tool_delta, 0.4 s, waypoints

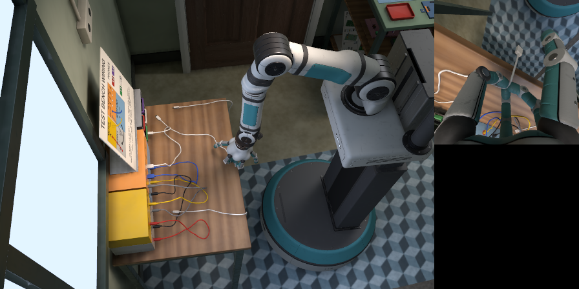R 62 1559 822, -19 98 6, -31 0 -95, 0, tips 0 -7 133, 90 -29 145, 4 7 134, -7 7 134, -89 -29 145. Base. Camera 2360, 0 87 50, 100 0 0

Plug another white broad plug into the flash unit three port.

R503506514500500500499t500515487i500501500m492488488r510488488l500500500
